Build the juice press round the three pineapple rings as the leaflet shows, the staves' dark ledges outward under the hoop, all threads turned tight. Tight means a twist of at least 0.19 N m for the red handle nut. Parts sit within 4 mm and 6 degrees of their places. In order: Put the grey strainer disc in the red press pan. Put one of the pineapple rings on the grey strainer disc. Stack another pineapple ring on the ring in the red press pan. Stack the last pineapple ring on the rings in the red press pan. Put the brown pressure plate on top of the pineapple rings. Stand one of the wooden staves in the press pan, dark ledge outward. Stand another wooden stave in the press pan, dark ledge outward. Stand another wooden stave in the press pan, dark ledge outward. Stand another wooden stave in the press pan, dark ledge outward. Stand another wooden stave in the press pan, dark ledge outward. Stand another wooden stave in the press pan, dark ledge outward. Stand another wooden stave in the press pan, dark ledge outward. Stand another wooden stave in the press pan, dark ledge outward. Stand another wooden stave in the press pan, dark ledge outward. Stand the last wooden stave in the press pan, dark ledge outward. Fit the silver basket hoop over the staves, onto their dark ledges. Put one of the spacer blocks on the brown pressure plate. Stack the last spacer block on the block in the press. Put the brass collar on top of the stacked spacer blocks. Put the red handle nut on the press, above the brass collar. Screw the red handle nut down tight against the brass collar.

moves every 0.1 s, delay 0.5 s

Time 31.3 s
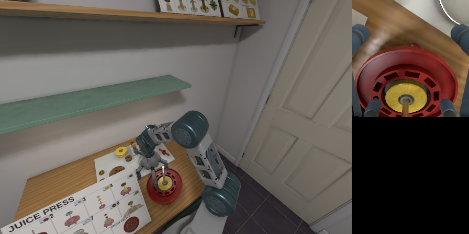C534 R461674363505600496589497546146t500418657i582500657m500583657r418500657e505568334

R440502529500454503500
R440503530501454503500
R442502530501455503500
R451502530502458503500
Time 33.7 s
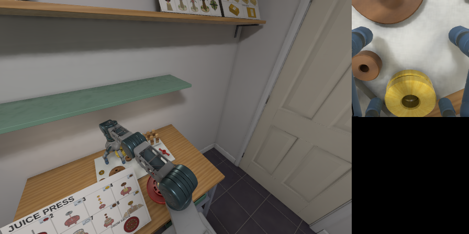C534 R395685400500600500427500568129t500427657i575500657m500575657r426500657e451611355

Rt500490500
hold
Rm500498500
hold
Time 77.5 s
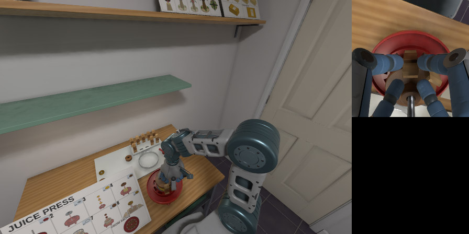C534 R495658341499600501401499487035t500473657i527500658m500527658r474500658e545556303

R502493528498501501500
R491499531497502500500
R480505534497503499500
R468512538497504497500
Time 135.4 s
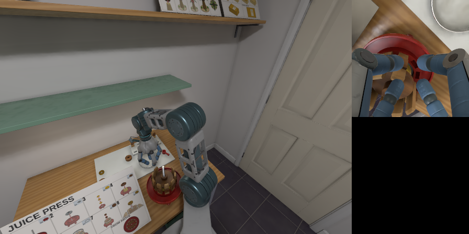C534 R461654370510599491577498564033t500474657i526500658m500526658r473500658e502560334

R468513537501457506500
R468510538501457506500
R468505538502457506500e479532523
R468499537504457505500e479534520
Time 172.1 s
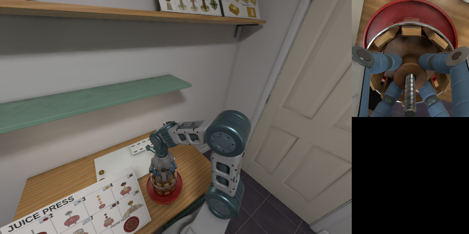C534 R483659350500600500598500518039t500471656i529500657m500529657r471500657e534556315

Rt500503499i495500498m500494498r505500498
Rt500499500i501500500m500501500r499500500
Rt500497500i503500500m500503500r497500500
Rt500495500i505500500m500505500r495500500
Rt500491500i509500500m500510500r491500500
Rt500493500i507500500m500508500r493500500
Rm500505500
R500499500m500501500
R499492500t500500501
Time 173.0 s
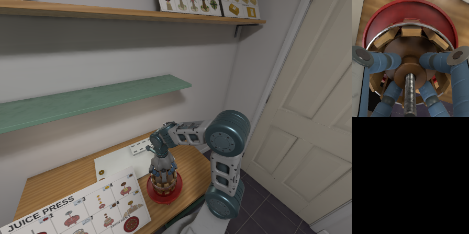C534 R482659350500600500598500518044t500468657i532500657m500531657r468500657e533556315

R498485501500499500500
R493481504499495499500
R487481507499492499500
R479487510499489500500
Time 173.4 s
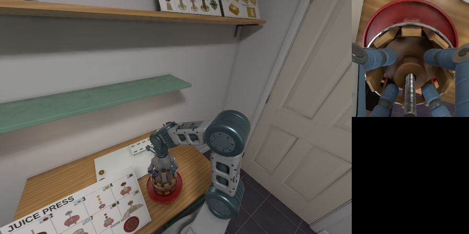C534 R482659350500600500598500518060t500461657i539500657m500540657r461500657e533556315

R472495512498487500500
R462502512498485501500
R454506511498483502500t500498500i502500501m500502500r498500501
R456507506499482503500e469511518
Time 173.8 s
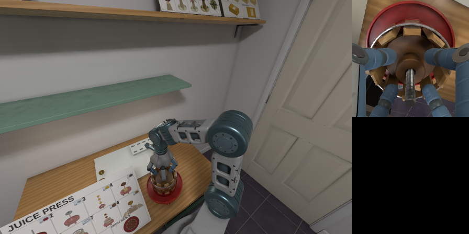C534 R481654351500600500598500521060t500461658i539500657m500539657r461500657e534556315

R461508503499483503500r498500500
R461511502500484504500
R454515504500486504500
R451517503500490502500
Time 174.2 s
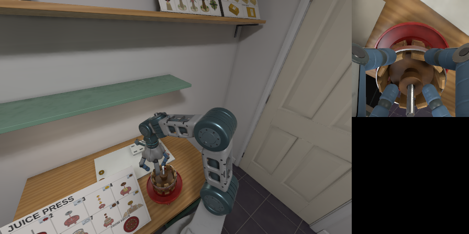C534 R467651356500600497591501542060t500461658i539500657m500539657r461500657e520558323

R451518502500494501500
R451519500501497500500
R451520497502499500500
R451520496503500500500
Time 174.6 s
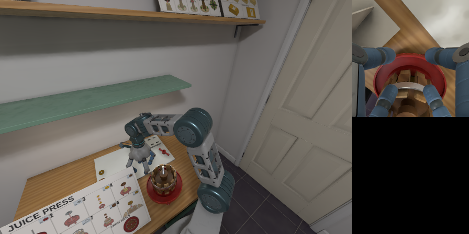C534 R448655357497600495577506564064t500459658i541500658m500541658r459500657e506564330

R451519496503501500500
R451519497502501499500e458524501
R451520497502500499500e458528500
R454519497
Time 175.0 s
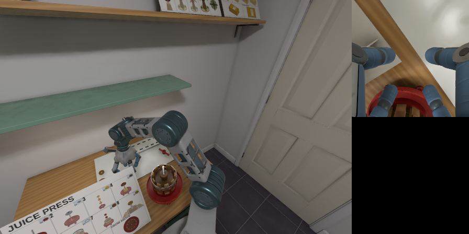C534 R427663357498600494571506570064t500459658i541500658m500541658r459500657e487571334

R457517497502501500500
R467513498502501500500
R477509498
R489504500
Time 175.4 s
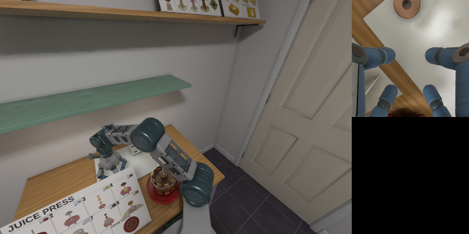C534 R406672355499600497571503570064t500459658i541500658m500541658r459500657e467582335

R497501500501500501500
hold
hold
R500506500
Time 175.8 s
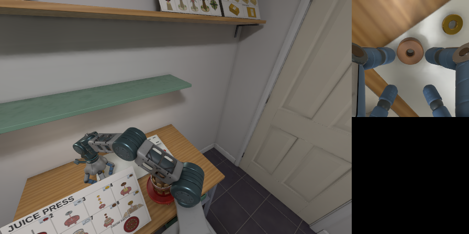C534 R390679354501600499572500570064t500459658i541500658m500541658r459500657e454590334

R500513500
R500517500
R500516500
R500515500
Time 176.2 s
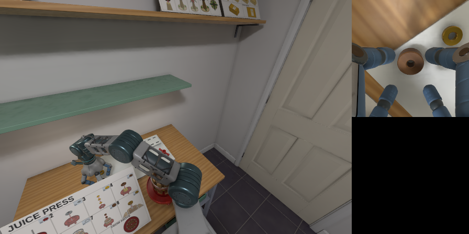C534 R388679354500600500572500570064t500459658i541500658m500541658r459500657e453590334

R501513500t500507500i493500500m500494500r506500500
R500508500t500513500i487500500m500488500r512500500
Rt500513500i487500500m500488500r512500500
Rt500506500i494500500m500488500r512500500
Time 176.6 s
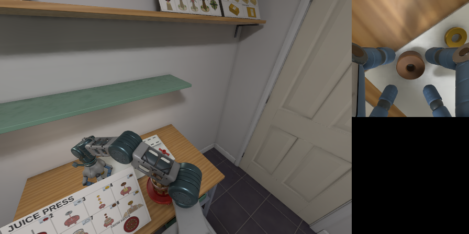C534 R388685354500600500572500570064t500459658i541500658m500541658r459500657e452593334

Ri497500500m500499500r505500500
Rt500506497i490500496m500492496r507500497
Rt500512495i482500492m500484493r515500493
Rt500512495i481500492m500483493r516500493
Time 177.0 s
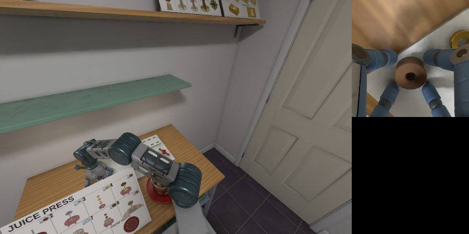C534 R388689354500600500572500570047t500468658i533500658m500534658r466500657e451595334

R501498500m500483493r516500493
R501491500i482500492m500482493
R503483501r517500493
R514478501500501500500t500512495i481500491m500482492r517500492
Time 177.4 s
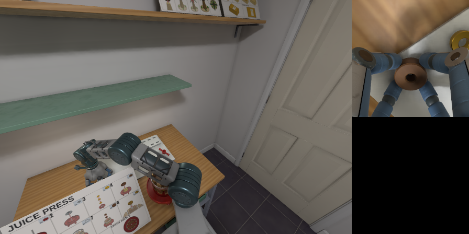C534 R388689354500600500572500570041t500471657i529500658m500531658r470500658e451595334

R527476502500502500500m500481492
R541472504499503500500i480500491r518500492e539476502
R551469506498504499500t500513495i479500491m500480491r519500491
R558468506498504499500t500514494i477500489m500477489r521500490
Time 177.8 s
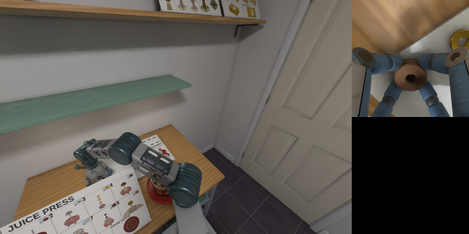C534 R388687354500600500572500570039t500472657i529500658m500530657r471500657e452592334

R559468505499504500500t500515494r522500490
R559468505499504500500
R560468505498504499500
R559469505498504498500
